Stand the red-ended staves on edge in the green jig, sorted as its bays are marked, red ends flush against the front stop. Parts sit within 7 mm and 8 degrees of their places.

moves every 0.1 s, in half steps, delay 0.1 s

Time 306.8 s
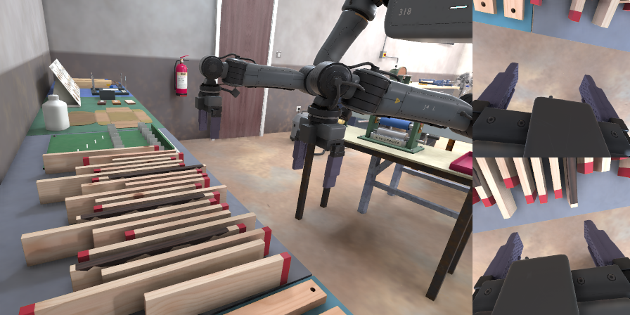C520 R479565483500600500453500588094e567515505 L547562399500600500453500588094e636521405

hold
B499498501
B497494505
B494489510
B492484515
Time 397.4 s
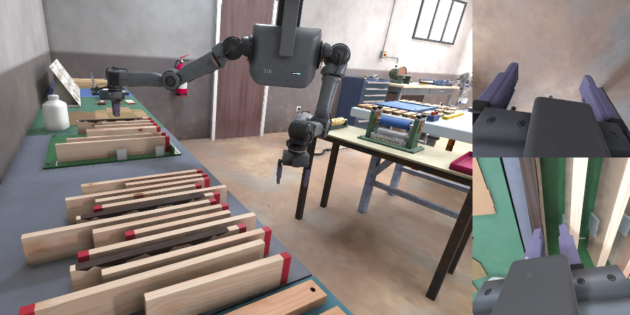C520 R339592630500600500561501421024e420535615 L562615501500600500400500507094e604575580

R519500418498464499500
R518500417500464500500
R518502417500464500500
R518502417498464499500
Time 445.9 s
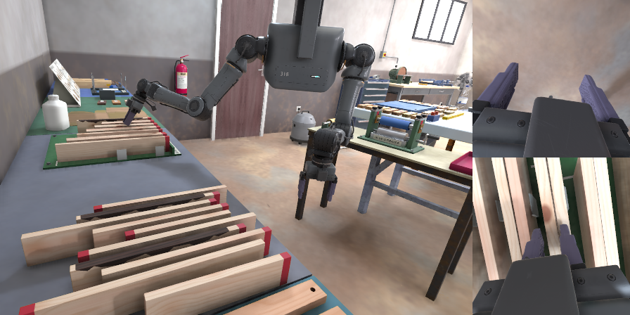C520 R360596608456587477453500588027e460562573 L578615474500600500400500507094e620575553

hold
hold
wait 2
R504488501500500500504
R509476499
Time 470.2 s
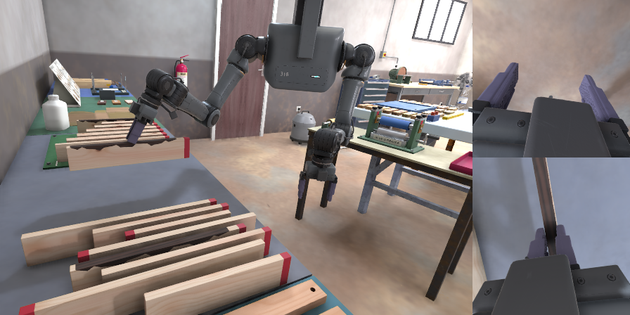C520 R414573476459588478453500588017e470565559 L578615474500600500400500507094e620575553

R444500584
R444500584
R443500586
R445500586
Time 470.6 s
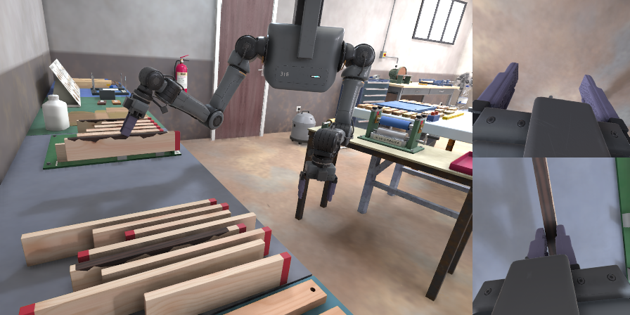C520 R401573494459588478453500588017e474569567 L578615474500600500400500507094e620575553

R447498587
R449498588
R451498588
R452500589
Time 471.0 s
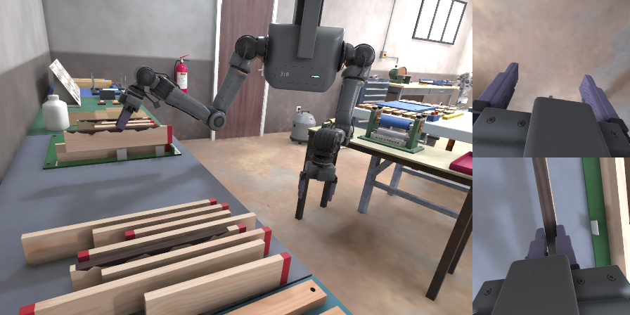C520 R390573514459588478453500588017e477571568 L578615474500600500400500507094e620575553

R452500589
R453498587
R452498589
R452498589
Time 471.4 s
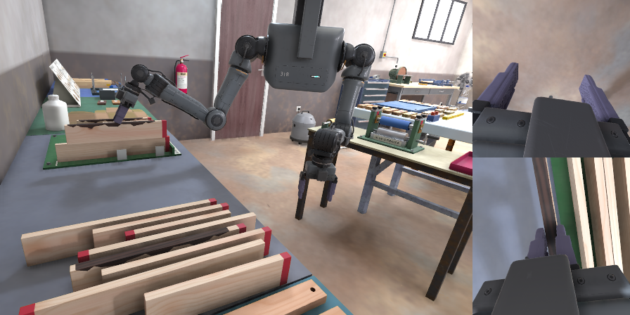C520 R379573534459588478453500588017e478571567 L578615474500600500400500507094e620575553

R452498589
R452498589
R452498591
R456498592
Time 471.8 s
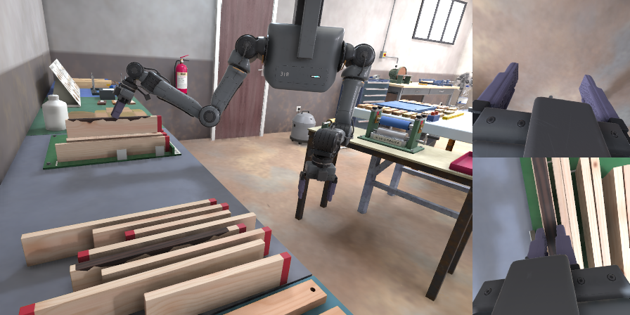C520 R369573554459588478453500588017e472568565 L578615474500600500400500507094e620575553

R459498594
R459500594
R459498594
R459498594
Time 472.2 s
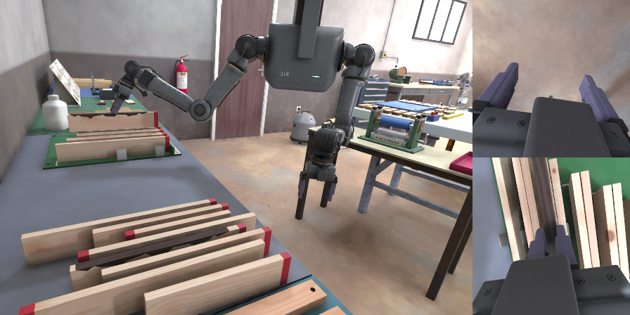C520 R360573574459588478453500588017e463563567 L578615474500600500400500507094e620575553

R460498592
R458498591
R457498593
R457498595
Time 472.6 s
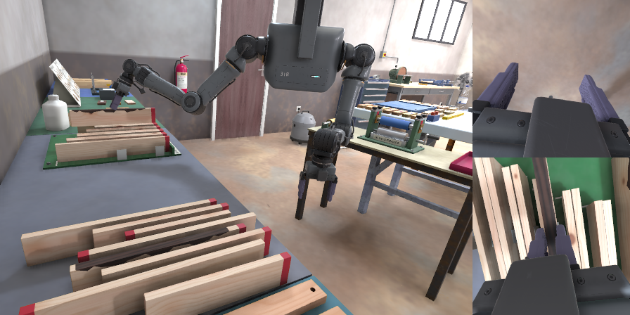C520 R350573595459588478453500588017e453556574 L578615474500600500400500507094e620575553

R457498593
R457500593
R457504593
R462506586
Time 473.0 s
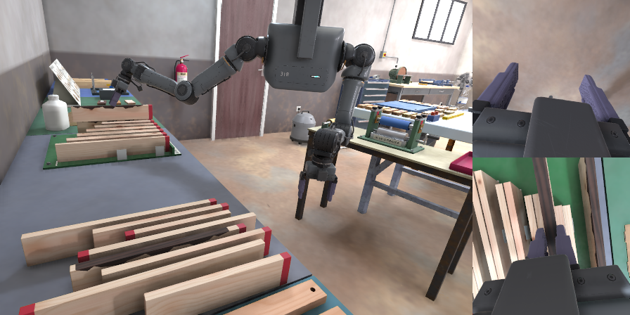C520 R341573616459588477453501588017e443547587 L578615474500600500400500507094e620575553

R466508575
R476506553
R488504534
R496502518
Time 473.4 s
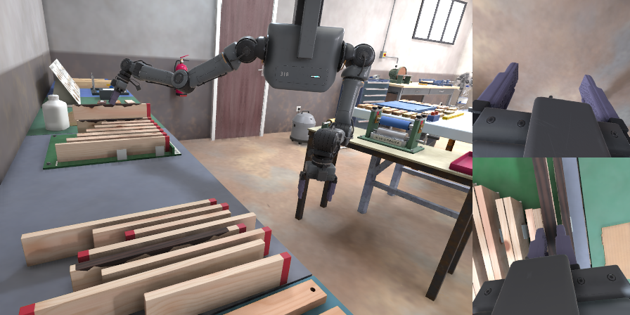C520 R334575629459588478453500588017e438536600 L578615474500600500400500507094e620575553

hold
hold
hold
R502516501499500502500
R502530501
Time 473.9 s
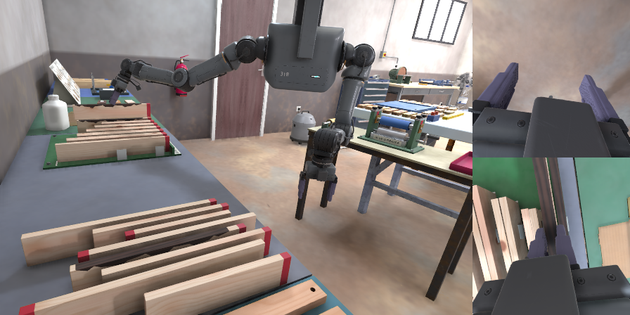C520 R334575631459588478453500588017e437534602 L578615474500600500400500507094e620575553

R503538503499500502500
R502538505499500502500
R502550505
R505560504499500502500
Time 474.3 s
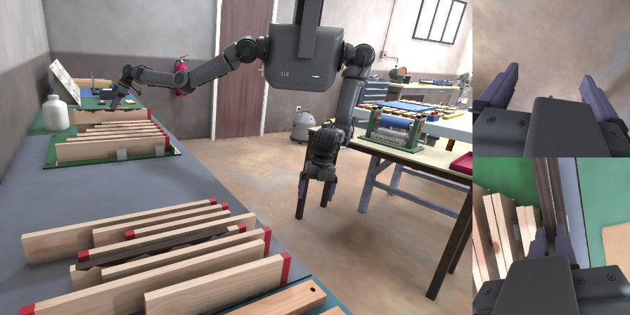C520 R335583631457588477453500588017e438536602 L578615474500600500400500507094e620575553

R507554505
R507538505
R505520504
R502512501
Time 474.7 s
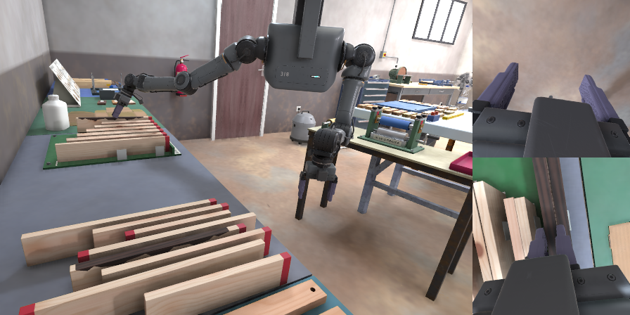C520 R336594632457587477453500588017e440538604 L578615474500600500400500507094e620575553

hold
R500500500
R499498502
hold
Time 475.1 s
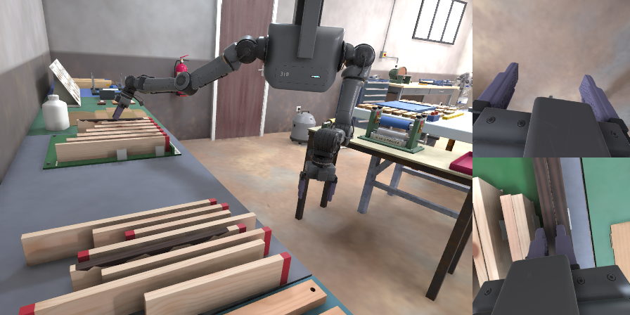C520 R336596633457587477453500588017e440538604 L578615474500600500400500507094e620575553

R500500500500500500510
R500500500500500500503
hold
hold
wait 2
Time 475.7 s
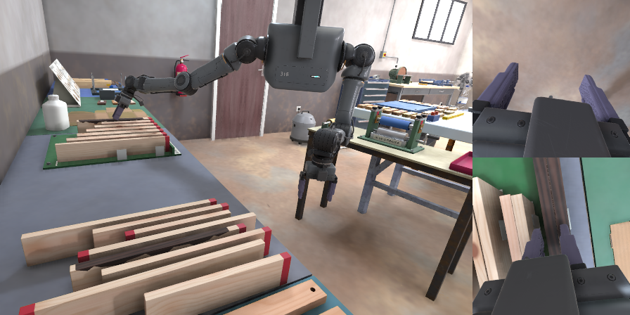C520 R336596633457587477453500588027e440538604 L578615474500600500400500507094e620575553

hold
hold
R501486498500500500505
R502468494
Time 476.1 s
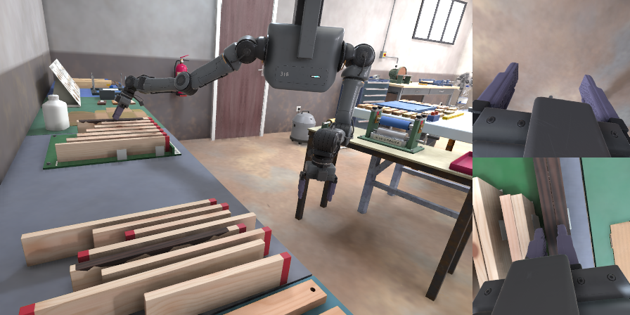C520 R336596633457587477453500588020e440538604 L578615474500600500400500507094e620575553

R508448479
R519440460
R530456436
R535478415
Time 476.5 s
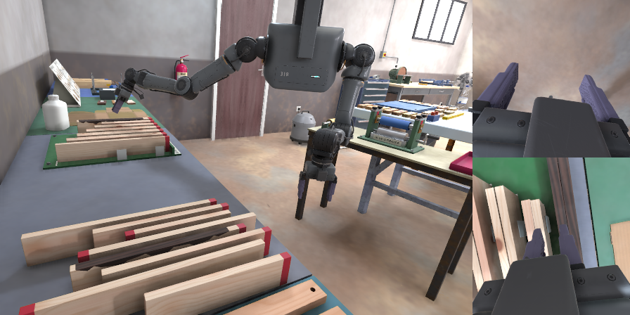C520 R339584626456587477453499588025e442543597 L577615474500600500400500507094e620575553

R540494402
R544500397
R544502397
R542502398
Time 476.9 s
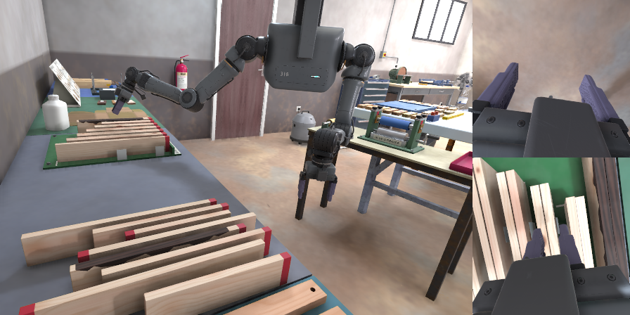C520 R348582605456587478453499588025e450554581 L578615474500600500400500507094e620575553

R542502398
R543502399
R543502399
R543502399
